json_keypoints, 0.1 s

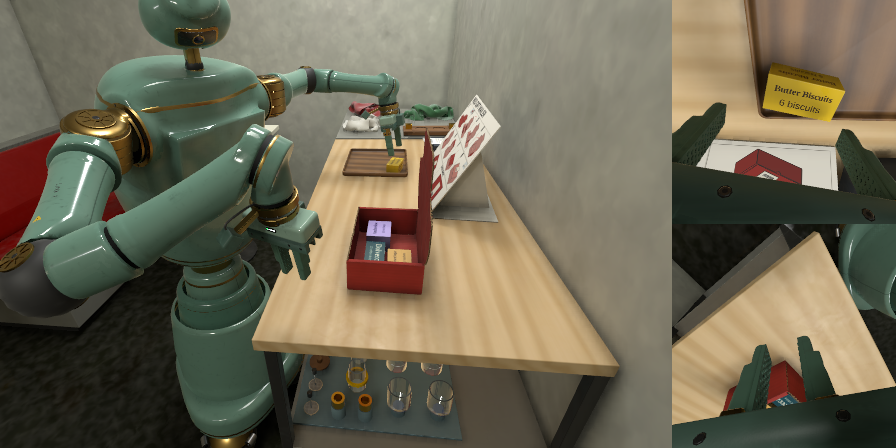R 474 -200 942, 0 20 -98, -100 2 0, 26. L 356 600 899, 20 2 -98, -11 99 0, 104. Base. Camera 776 -584 1300, -43 75 -50, 88 48 -4
{"right": {"points": [473.5, -224.4, 1059.3, 497.0, -200.7, 941.7, 450.7, -199.7, 941.8]}, "left": {"points": [331.7, 597.4, 1016.9, 348.9, 661.4, 899.3, 362.9, 538.6, 899.5]}, "base": [0.0, 0.0, 0.000]}

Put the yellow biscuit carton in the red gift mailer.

{"right": {"points": [474.0, -224.9, 1059.7, 497.5, -201.2, 942.1, 451.2, -200.1, 942.2]}, "left": {"points": [327.4, 613.2, 1015.5, 344.6, 678.4, 898.5, 357.4, 555.5, 897.2]}, "base": [0.1, 0.3, 0.000]}
